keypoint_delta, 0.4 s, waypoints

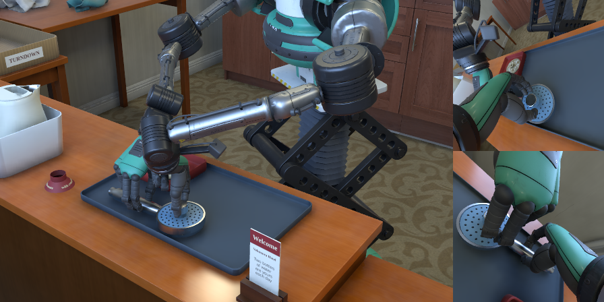R -183 655 1002, -2 100 -1, -54 -2 -84, 19, tips 14 29 124, 21 64 125, 10 63 124, -11 42 56, -22 42 51. L -100 620 944, 0 100 -1, -5 -1 -100, 40, tips 15 -20 124, 24 -75 125, 7 -74 125, -10 -41 62, -22 -40 56. Base. Camera 680, 0 47 88, 100 1 0

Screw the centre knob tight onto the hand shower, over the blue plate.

R498513501493500490509501515t508546474i499476490m496479489r500500500l500500500 L500503497546500524458500479t500500500i500500500m500500500r500500504l500500502 B500500499
